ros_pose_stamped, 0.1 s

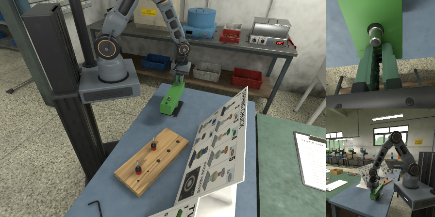R 409 -47 118, 0 1 -100, -84 54 1, 9. Base. Camera 80 -898 645, 21 75 -63, 97 -26 1
pose: {position: {x: 0.4088, y: -0.0474, z: 0.1183}, orientation: {x: 0.478, y: -0.878, z: -0.003, w: 0.001}}
gripper: {position: 0.0087}
base: {forward: 0.0000, left: 0.0000, turn_left: 0.000}

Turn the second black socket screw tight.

pose: {position: {x: 0.4091, y: -0.0485, z: 0.1194}, orientation: {x: 0.251, y: -0.968, z: -0.001, w: 0.003}}
gripper: {position: 0.0004}
base: {forward: -0.0001, left: 0.0000, turn_left: 0.000}
